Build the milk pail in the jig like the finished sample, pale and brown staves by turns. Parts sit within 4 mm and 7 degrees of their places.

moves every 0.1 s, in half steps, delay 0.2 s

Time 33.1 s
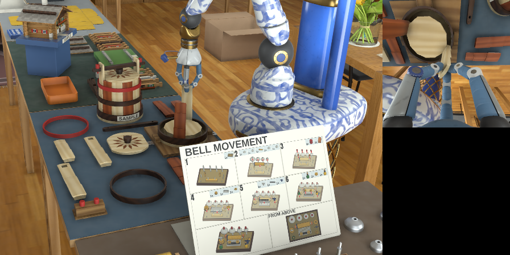C526 R506682699501600498516501599007t500486646i508506644m492506644e546556668

R488464487500438500500t500512493i499492497m501491497
R477470478501416502500
R468476468499402502500t500513493i500492498m500491498
R460482458499396502500
R454486451501396502500
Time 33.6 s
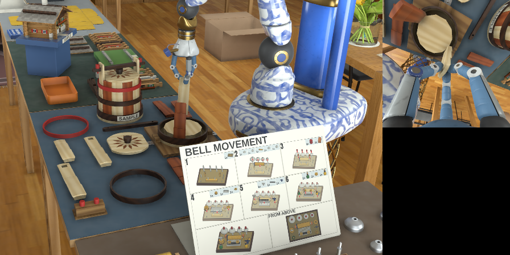C526 R502673696500600499464501593007t500485646i508506644m492505644e554554669

R452490445501396502500
R452492443499396502500
R456496442499396504500
R462500442499394504500
R474506447501394504500
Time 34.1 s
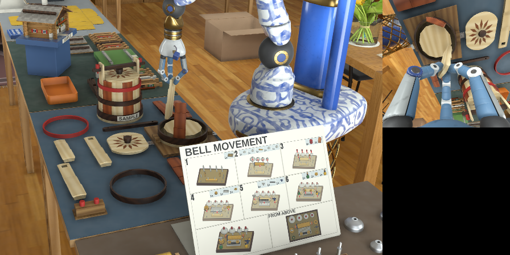C526 R490670682500600498403501526007t500485646i508506644m492505644e551555667

R484510455501398504500
R498514465501404504500
R507516473499416504500
R509512483499438504500
R510508491501460502500t500514493i501492499
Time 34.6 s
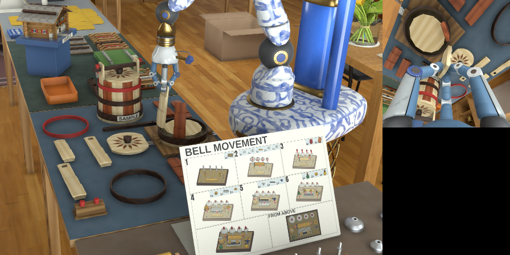C526 R486673671499600498420497440007t500485646i508506644m492505644e548556665

R507504496500480500500
hold
hold
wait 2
R500500500503500497500
R499502498508498491500
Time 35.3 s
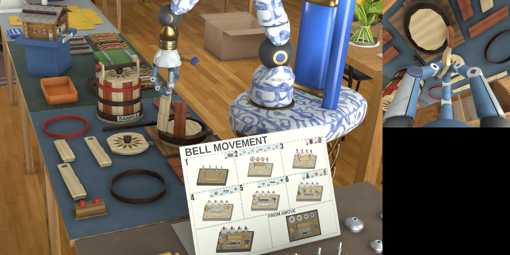C526 R487674669498600497438496422007t500485646i508505644m492505644e548556665

R498504494509498489500
R498504494508498491500
R499502496505498494500
R500500500
hold
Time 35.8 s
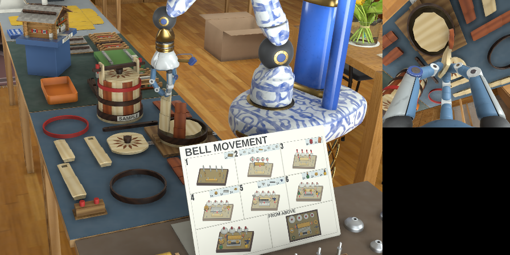C526 R487675668505600503439505421007t500485646i508505644m492505644e545557664

hold
hold
R505500496
R511502495
R517506493
R519508492
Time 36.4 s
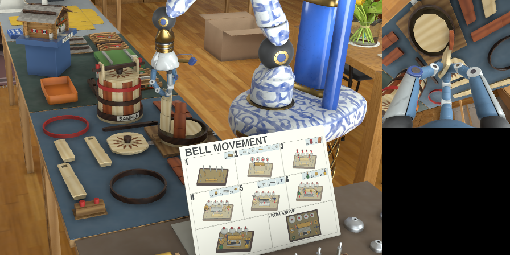C526 R488675668505600503439505421007t500485646i508505644m492505644e544557663

R515510494
R509512495
R503516497499500498500
R500520500
R500524500
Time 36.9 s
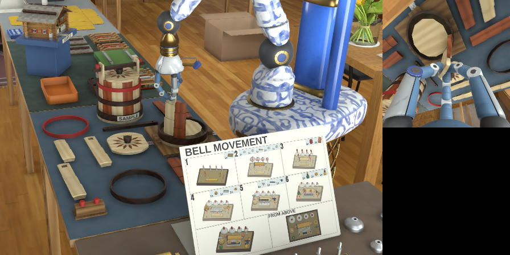C526 R491678666505600503439506421007t500485646i508505644m492505644e545557663

R500528500
R500522500
R500514500
R500506500
hold
